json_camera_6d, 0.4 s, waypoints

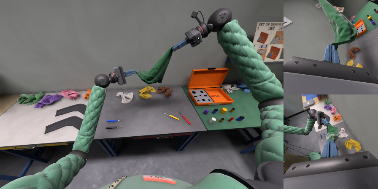R 187 -260 531, -79 37 49, 12 -69 71, 2. L -57 -154 643, 87 -35 35, 20 89 41, 2. Base. Head -5 44. Camera 1582, 0 -71 -70
{"right": {"position": [0.187, -0.260, 0.531], "rotation": [-0.599, -0.620, -0.506, 0.117, -0.694, 0.711], "gripper": 0.002}, "left": {"position": [-0.057, -0.154, 0.643], "rotation": [0.454, 0.284, -0.844, 0.198, 0.892, 0.407], "gripper": 0.002}, "base": [0.000, 0.000, 0.000], "head": [-0.088, 0.767]}

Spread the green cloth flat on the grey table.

{"right": {"position": [0.205, -0.221, 0.572], "rotation": [-0.492, -0.663, -0.564, 0.118, -0.692, 0.712], "gripper": 0.004}, "left": {"position": [-0.073, -0.175, 0.617], "rotation": [0.473, 0.071, -0.878, 0.182, 0.968, 0.176], "gripper": 0.000}, "base": [0.000, 0.000, 0.000], "head": [-0.088, 0.767]}
